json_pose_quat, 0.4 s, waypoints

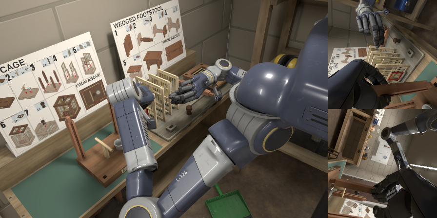R 472 46 202, 64 74 -21, -70 67 25, 26, tips 15 26 124, 24 67 125, 6 68 125, -10 40 66, -22 39 60. L 506 195 215, 58 0 -82, -3 100 -2, 16, tips 15 -31 124, 21 -62 125, 4 -62 125, -13 -56 122, -28 -59 110. Base. Camera -68 610 751, 58 -54 -61, -72 -70 -5
{"right": {"position": [0.472, 0.046, 0.202], "rotation": [0.535, -0.231, 0.742, 0.332], "gripper": 0.026, "thumb": [0.015, 0.026, 0.124], "index": [0.024, 0.067, 0.125], "middle": [0.006, 0.068, 0.125], "ring": [-0.010, 0.040, 0.066], "little": [-0.022, 0.039, 0.060]}, "left": {"position": [0.506, 0.195, 0.215], "rotation": [0.304, -0.017, 0.953, -0.003], "gripper": 0.016, "thumb": [0.015, -0.031, 0.124], "index": [0.021, -0.062, 0.125], "middle": [0.004, -0.062, 0.125], "ring": [-0.013, -0.056, 0.122], "little": [-0.028, -0.059, 0.110]}, "base": [0.000, 0.000, 0.000]}

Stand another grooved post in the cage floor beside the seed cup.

{"right": {"position": [0.490, 0.055, 0.183], "rotation": [0.533, -0.206, 0.766, 0.295], "index": [0.023, 0.067, 0.125], "middle": [0.006, 0.067, 0.125]}, "left": {"position": [0.506, 0.195, 0.207], "rotation": [0.303, -0.017, 0.953, -0.003], "gripper": 0.001, "thumb": [0.016, -0.051, 0.117], "index": [0.020, -0.050, 0.121], "middle": [0.004, -0.055, 0.123]}}
